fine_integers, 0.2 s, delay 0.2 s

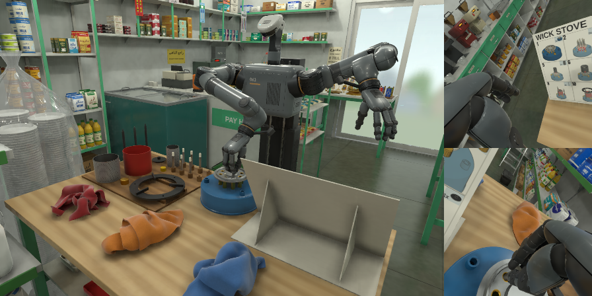R 583 121 151, 5 -2 -100, 96 -26 5, 0, tips 17 38 123, 24 54 125, 6 53 124, -14 43 56. L 399 523 332, 0 0 -100, -70 -71 0, 96, tips 17 13 122, 29 -106 123, 6 -107 125, -18 -107 121. Camera 1417 636 579, -78 -53 -33, -57 82 2
58252,12076,15053,24649,18780,419,0,1672,3816,12323,2412,5420,12470,560,5302,12436,-1359,4321,5637,39899,52262,33184,-29042,11927,34,9600,1684,1264,12196,2906,-10598,12349,560,-10690,12459,-1799,-10702,12099

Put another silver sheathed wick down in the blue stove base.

58152,12085,13994,24641,18786,465,0,1784,4751,12027,2370,4853,12267,560,4789,12240,-1351,4329,5639,39865,52237,33209,-29041,11926,30,9600,1684,1264,12196,2906,-10598,12349,560,-10690,12459,-1799,-10702,12099
